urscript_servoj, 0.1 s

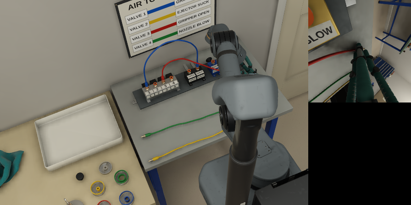R joints -3 21 81 56 -59 71 -40, 578 -277 21, -31 -48 -82, 52 -81 28, 23. Torso joints 869. Base. Camera -339 367 1403, 57 -11 -81, -35 -93 -13
servoj([-0.0593, 0.3687, 1.4091, 0.9738, -1.0295, 1.2381, -0.7036])
rq_move(209)
set_torso([0.869])
set_base([0.000, 0.000, 0.0000])

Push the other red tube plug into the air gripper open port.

servoj([-0.0580, 0.3688, 1.4131, 0.9721, -1.0292, 1.2377, -0.7037])
